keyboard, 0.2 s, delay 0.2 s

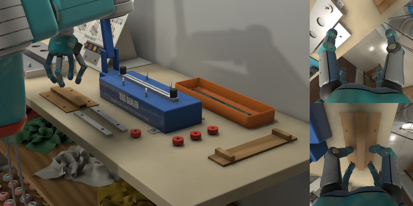R -254 434 1348, -1 100 -1, -98 -1 19, 51, tips 0 -32 123, 32 0 123, 0 33 123, -32 0 123. L -423 305 1494, 0 100 0, 63 0 -78, 126, tips 0 73 123, 73 0 123, 0 -73 123, -73 0 123. Camera 495, -1 35 94, 100 2 0

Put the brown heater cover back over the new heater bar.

-
